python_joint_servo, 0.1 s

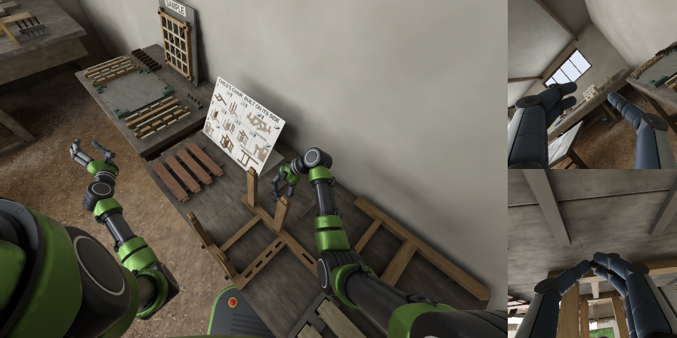R joints -9 17 84 42 -86 150, 522 -34 852, -39 24 -89, -61 -79 6, 3, tips 0 -10 145, 12 10 146, -12 10 146. L joints 50 5 95 49 -36 -9, 529 684 1044, 62 73 30, 65 -26 -71, 45, tips 0 32 146, 12 -30 146, -12 -31 146. Torso joints 635. Base. Head 8 55. Camera 105 11 1630, 56 8 -82, 14 -99 0
right.servo_j([-0.158, 0.299, 1.458, 0.732, -1.504, 2.620])
right.gripper.move(0.003)
right.move_thumb(0.000, -0.010, 0.145)
right.move_index(0.012, 0.010, 0.146)
right.move_middle(-0.012, 0.010, 0.146)
left.servo_j([0.881, 0.084, 1.664, 0.862, -0.620, -0.161])
left.gripper.move(0.045)
left.move_thumb(0.000, 0.032, 0.146)
left.move_index(0.012, -0.030, 0.146)
left.move_middle(-0.012, -0.031, 0.146)
torso.move(0.635)
base.move(0.000, 0.000, 0.000)
head.move(0.139, 0.961)

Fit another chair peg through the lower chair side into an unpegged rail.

right.servo_j([-0.243, 0.358, 1.306, 0.747, -1.392, 2.616])
right.gripper.move(0.000)
right.move_thumb(0.000, -0.003, 0.142)
right.move_index(0.012, 0.003, 0.143)
right.move_middle(-0.012, 0.004, 0.144)
left.servo_j([0.882, 0.083, 1.665, 0.864, -0.621, -0.163])
left.move_index(0.012, -0.030, 0.147)
